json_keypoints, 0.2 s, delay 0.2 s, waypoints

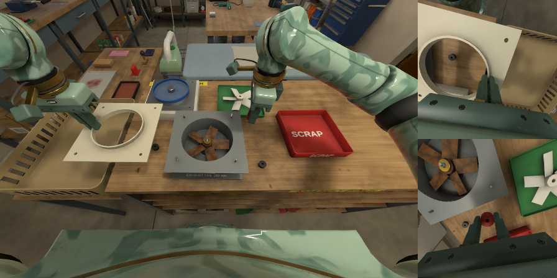R 458 -135 124, 0 1 -100, 98 -18 -1, 28. L 404 324 143, 1 0 -100, 1 100 0, 3. Base. Camera 158 0 448, 55 0 -84, 0 -100 0
{"right": {"points": [458.8, -135.4, 243.9, 434.5, -130.5, 124.0, 482.1, -139.0, 123.8]}, "left": {"points": [403.5, 324.5, 262.7, 404.3, 336.0, 142.7, 404.0, 312.8, 142.7]}, "base": [0.0, 0.0, 0.000]}

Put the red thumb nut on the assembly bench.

{"right": {"points": [479.5, -184.2, 163.9, 468.7, -180.8, 44.0, 488.1, -188.6, 43.8]}, "left": {"points": [404.4, 324.8, 262.8, 404.3, 334.5, 142.8, 404.0, 314.4, 142.9]}, "base": [0.2, 0.0, 0.000]}
